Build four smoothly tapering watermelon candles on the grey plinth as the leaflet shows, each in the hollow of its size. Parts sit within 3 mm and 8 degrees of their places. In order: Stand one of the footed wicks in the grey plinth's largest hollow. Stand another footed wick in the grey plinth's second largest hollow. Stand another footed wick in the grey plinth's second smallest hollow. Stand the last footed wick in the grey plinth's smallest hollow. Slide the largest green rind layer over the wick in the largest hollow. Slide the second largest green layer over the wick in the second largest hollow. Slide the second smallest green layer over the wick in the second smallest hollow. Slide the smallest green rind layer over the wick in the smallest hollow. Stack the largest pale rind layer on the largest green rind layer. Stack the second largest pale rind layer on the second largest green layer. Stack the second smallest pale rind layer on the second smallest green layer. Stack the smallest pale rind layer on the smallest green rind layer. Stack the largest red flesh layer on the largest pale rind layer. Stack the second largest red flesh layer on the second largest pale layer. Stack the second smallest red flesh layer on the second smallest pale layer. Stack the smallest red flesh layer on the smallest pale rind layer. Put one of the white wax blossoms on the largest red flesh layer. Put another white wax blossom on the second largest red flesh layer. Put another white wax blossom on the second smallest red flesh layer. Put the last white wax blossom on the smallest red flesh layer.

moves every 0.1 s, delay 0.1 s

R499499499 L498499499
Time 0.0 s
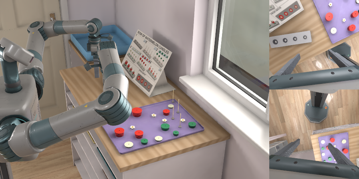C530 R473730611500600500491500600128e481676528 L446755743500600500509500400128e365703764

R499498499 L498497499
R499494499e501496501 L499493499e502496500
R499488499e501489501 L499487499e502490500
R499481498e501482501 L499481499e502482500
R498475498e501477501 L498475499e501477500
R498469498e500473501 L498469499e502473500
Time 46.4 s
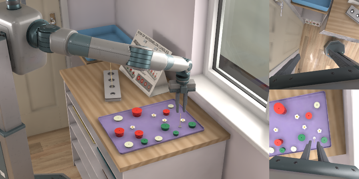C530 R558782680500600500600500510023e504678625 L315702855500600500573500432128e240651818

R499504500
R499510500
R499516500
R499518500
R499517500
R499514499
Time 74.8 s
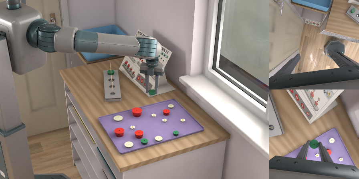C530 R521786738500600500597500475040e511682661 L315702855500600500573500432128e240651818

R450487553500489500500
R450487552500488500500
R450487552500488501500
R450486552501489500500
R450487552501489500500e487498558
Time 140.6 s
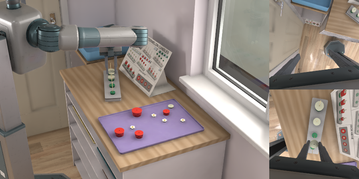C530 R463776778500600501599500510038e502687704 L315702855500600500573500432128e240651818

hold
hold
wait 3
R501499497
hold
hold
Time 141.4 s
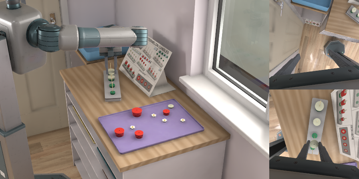C530 R463776778500600501599500510038e502687705 L315702855500600500573500432128e240651818

hold
hold
R499503505
R499506511
R499512513
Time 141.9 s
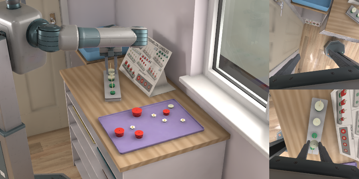C530 R463777779500600501599500510038e502688706 L315702855500600500573500432128e240651818

R499517511
R499523506
R500527502
R500531499
R500534498
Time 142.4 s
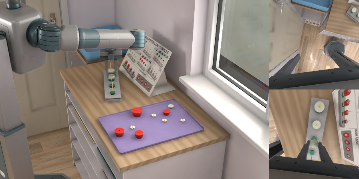C530 R463786782500600500599500510038e500692709 L315702855500600500573500432128e240651818

R500532498
R500529499
R500520499
R500513499
R500506499
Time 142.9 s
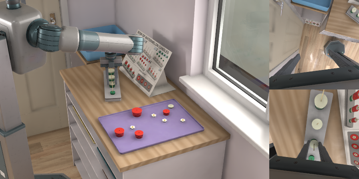C530 R463798782500600500599500510038e497700709 L315702855500600500573500432128e240651818

hold
hold
hold
R500499498500500500513
hold
hold
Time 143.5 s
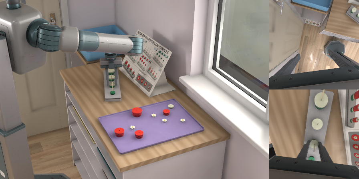C530 R463799782500600501599500510050e497701709 L315702855500600500573500432128e240651818

R500499499
R500495499
R500486499e502490503
R501472498500501500500
R503457496
R511448491500503500500
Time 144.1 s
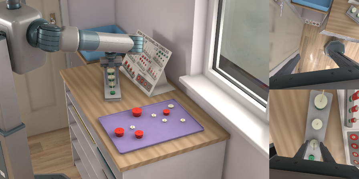C530 R463795782500600501599500510051e498698709 L315702855500600500573500432128e240651818

R522446484500505500500
R534458476500507500500
R545476470500509500500
R553494465499509501500
R556507463499509501500e512498458
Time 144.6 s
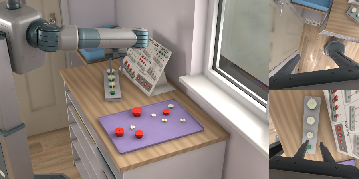C530 R473777776500600501600500503051e504687699 L315702855500600500573500432128e240651818

R557513462500509500500e510500459
R557515463500510500500
R557515463500510500500
R557515463500510500500
R557515463500509499500
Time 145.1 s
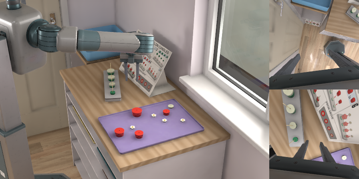C530 R499782760499600500599501488051e510688678 L315702855500600500573500432128e240651818

R557515462500509499500
R557515462500509499500
R557515463500510500500e500503477
R557515463500509500500e500502483
R556515463500509500500e499504485
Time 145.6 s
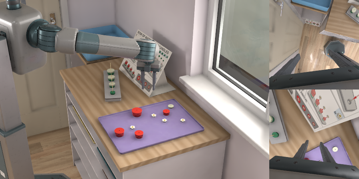C530 R521788747500600500597500476051e510689668 L315702855500600500573500432128e240651818

R555515464500507499500
R552514466
R546514470
R535514476
R523512484
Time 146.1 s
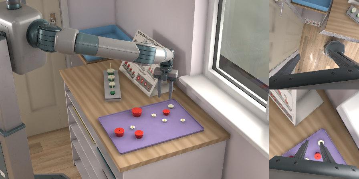C530 R543795734499600500594501467051e510692663 L315702855500600500573500432128e240651818

R513511491
R506509495
R503506497
R501503498
hold
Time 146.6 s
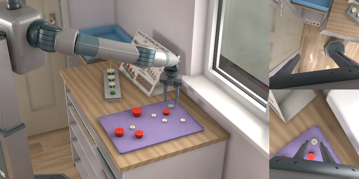C530 R550799729500600500594500467051e509695664 L315702855500600500573500432128e240651818

hold
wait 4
R499499500
hold
hold
R499506499
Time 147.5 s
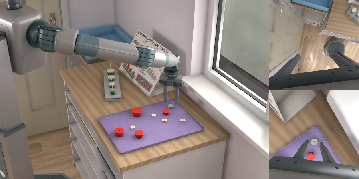C530 R550800730500600500594500467051e509695664 L315702855500600500573500432128e240651818

R499512499
R499517499
R499516499
R500512499
R499509499
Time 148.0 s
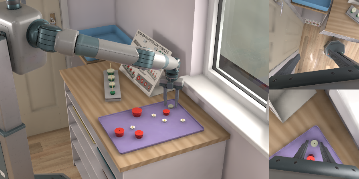C530 R550805730500600500594500467051e508698666 L315702855500600500573500432128e240651818

hold
hold
hold
R500499499501500500476
hold
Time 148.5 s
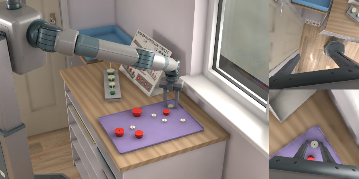C530 R550807730500600500594500467049e508699666 L315702855500600500573500432128e240651818

hold
hold
R500498499
R499491499
R496482500
R483474505500499500500
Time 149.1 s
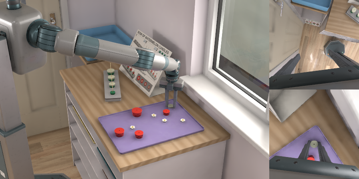C530 R550805730500600501594500467032e508698665 L315702855500600500573500432128e240651818

R467471510500498500500
R452472515499495500500
R444475517499492501500e503483495
R439478520500489501500
R438479520500488501500
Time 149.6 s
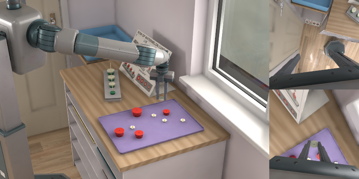C530 R532794735501600500597499475032e510691661 L315702855500600500573500432128e240651818

R437479520500488501500
R437479520500488501500
R437479520500488501500
R437479520500488501500e501494521
R438480520500488501500e501493524
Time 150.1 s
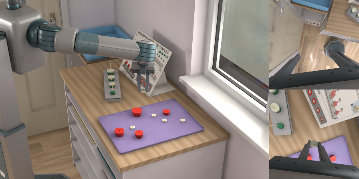C530 R506786744500600501600500492032e510688664 L315702855500600500573500432128e240651818

R438479520500488501500
R438480519500488500500
R438479519500489500500
R441480518500492500500
R445482517500495501500
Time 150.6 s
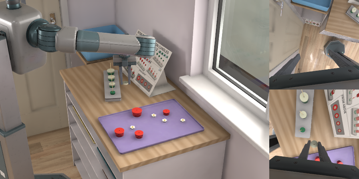C530 R483778751501600501600499507032e510686673 L315702855500600500573500432128e240651818

R455488514
R466494510e496500526
R478500506
R487504503
R493505501
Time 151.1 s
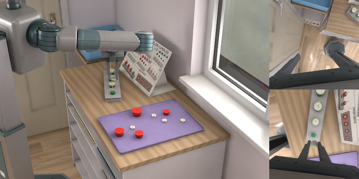C530 R466775757500600501600500510032e509686685 L315702855500600500573500432128e240651818

R497505499
R499503499500500500500
hold
hold
hold
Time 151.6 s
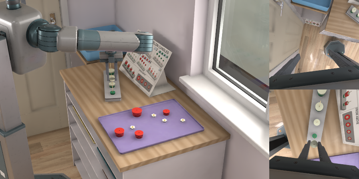C530 R465777757500600500600500510032e508687686 L315702855500600500573500432128e240651818

R499503505
R499507510
R499513512
R499517509
R500523504
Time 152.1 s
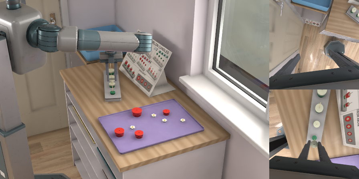C530 R465779760500600500600500510032e507689689 L315702855500600500573500432128e240651818

R500528500
R500532499
R500534499
R500532499
R500528499
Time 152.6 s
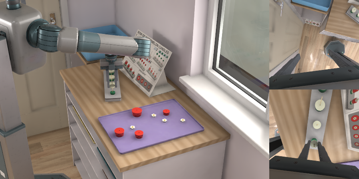C530 R465792761500600500599500510032e505696691 L315702855500600500573500432128e240651818

R500520499e496509505
R500513498e497505505
R500506499e499502502
hold
hold
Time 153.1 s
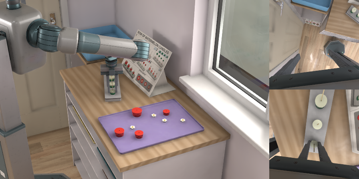C530 R465799761500600500600500510032e504700692 L315702855500600500573500432128e240651818

R500500499500500500513
hold
hold
hold
R500497498
R500490497
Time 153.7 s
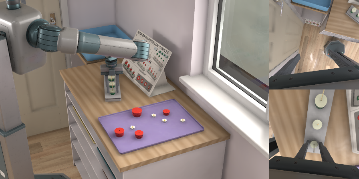C530 R465799761500600500600500510045e504700692 L315702855500600500573500432128e240651818

R503483494
R512480481
R523482466500500500517
R533488451
R538493444500500500517e511484440
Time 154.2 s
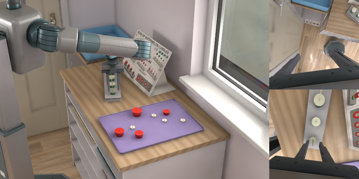C530 R470793755500600500599500510063e508695681 L315702856500600500573500432128e240651818

R540497441e508485437
R540498441e504486438
R539499441e501486438
R539498442
R538498444
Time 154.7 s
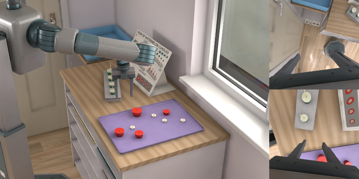C530 R486792732500600501599500510073e510689654 L315702855500600500573500432128e240651818

R536499447
R530502456
R522505466
R514507479
R508508487
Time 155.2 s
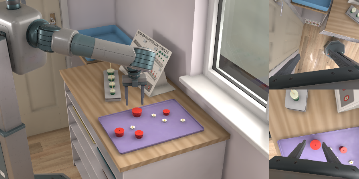C530 R500793713500600501599500510073e507686637 L315702855500600500573500432128e240651818

R504507493
R501505497
hold
hold
R500500499
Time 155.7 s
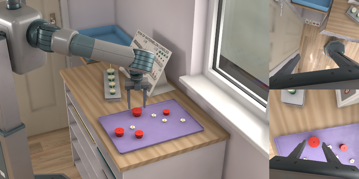C530 R501795711500600500599500510073e507687636 L315702855500600500573500432128e240651818

hold
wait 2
R499506498
R499512498
R499517498
R499518498e501506508
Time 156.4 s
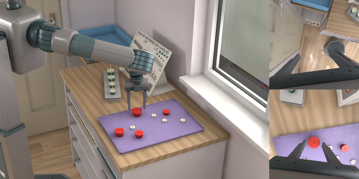C530 R501798711500600500600500510073e507689637 L315702855500600500573500432128e240651818

R499514499
R500510499
hold
hold
hold
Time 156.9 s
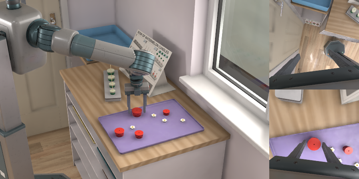C530 R501803711500600500600500510073e507690639 L315702855500600500573500432128e240651818

R500500499500500500478
hold
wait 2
R499498499
R499491500
R498482503
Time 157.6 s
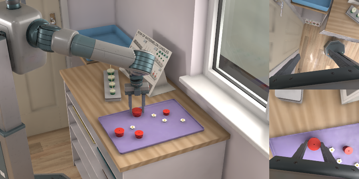C530 R501802711500600500600500510057e507690638 L315702855500600500573500432128e240651818

R493475517
R488473533500499500500
R482475549500498500500
R479478558500497500500e510498554
R477481562500496500500
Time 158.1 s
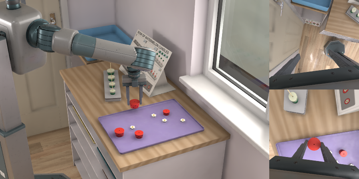C530 R497793722500600500599500511057e509688644 L315702855500600500573500432128e240651818

R477483563500495500500
R477483563500495500500
R477483562501495500500
R477482563501495500500
R477482562501495500500e493498564
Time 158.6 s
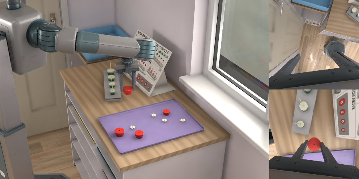C530 R486786751500600500598500518057e510688674 L315702855500600500573500432128e240651818

R477482563501495500500e490495566
R477483562501495500500
R477483563501495500500
R477483562501495500500
R477483562501495500500
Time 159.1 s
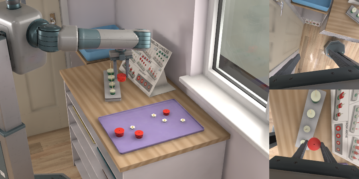C530 R476779777500600500597500525057e504687700 L315702855500600500573500432128e240651818

R477483562501495499500
R477482563501495500500
R477482562
R478483560501497500500
R480485555
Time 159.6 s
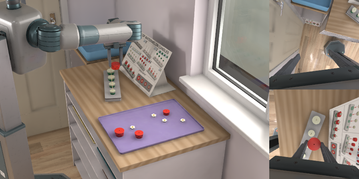C530 R468773801499600500595501531057e495686719 L315702855500600500573500432128e240651818

R483490545
R487495534
R492500522
R495504512
R498505505
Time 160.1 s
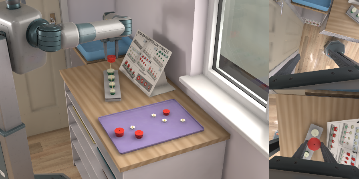C530 R461771817500600501595500532057e483685735 L315702855500600500573500432128e240651818

R499504501
hold
R500500499
hold
hold
R498500503499506500500
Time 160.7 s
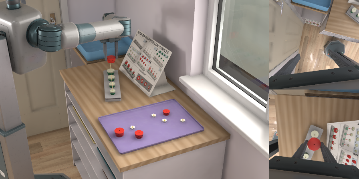C530 R461772819500600501595500532057e482687737 L315702855500600500573500432128e240651818

R497502507499512500500
R495503511500518500500
R495504512500521500500
R496506511501521500500
R496510509501519500500
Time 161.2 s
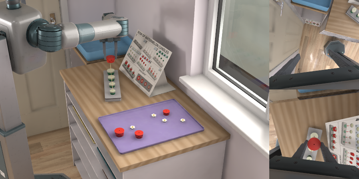C530 R460774822500600500599500513057e478688740 L315702855500600500573500432128e240651818

R498515506501513499500
R499520502
R500525500
R500529499
R500529498
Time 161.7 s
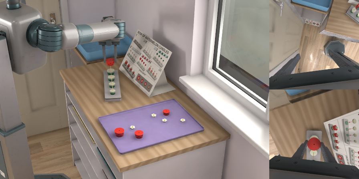C530 R459783825500600501600500498057e473694743 L315702855500600500573500432128e240651818

R500525498500500500500
R500518498
R500511499
R500505499
hold
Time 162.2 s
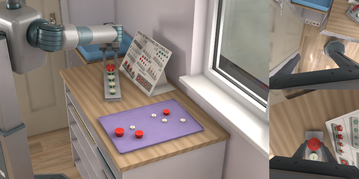C530 R459791825500600500600500498057e471698743 L315702855500600500573500432128e240651818

hold
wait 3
R500499497
hold
hold
hold
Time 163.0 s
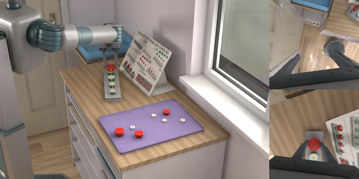C530 R459791825500600500600500498057e471698743 L315702855500600500573500432128e240651818

hold
R500500498500500500513
hold
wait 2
R500493498
R500484498
